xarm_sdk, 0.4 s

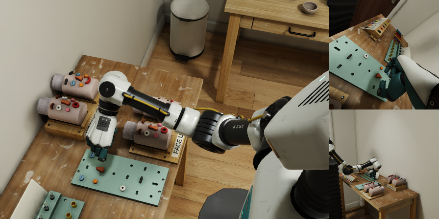R 468 -295 84, 9 5 -99, 1 100 5, 14, tips 18 27 106, 17 67 108, 6 44 74, -10 40 66, -21 39 59. Base. Camera 140 286 1107, 15 -60 -78, -97 -25 1
arm.set_servo_cartesian([467.7, -295.0, 83.7, 176.9, 5.1, 179.0])
arm.set_gripper_position(121)
arm.move_thumb(17.6, 26.7, 106.0)
arm.move_index(17.4, 67.0, 108.0)
arm.move_middle(6.4, 43.8, 74.2)
arm.move_ring(-9.6, 39.9, 66.0)
arm.move_little(-21.1, 39.0, 59.3)
base.move(0.0, 0.0, 0.0)

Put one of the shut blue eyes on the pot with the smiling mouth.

arm.set_servo_cartesian([523.0, -234.9, 46.5, 177.1, 8.3, 179.2])
arm.set_gripper_position(122)
arm.move_thumb(17.5, 26.7, 106.0)
arm.move_index(17.3, 66.9, 107.5)
arm.move_middle(6.2, 43.9, 73.6)
arm.move_little(-21.4, 39.5, 58.8)
base.move(-0.1, 0.0, 0.0)
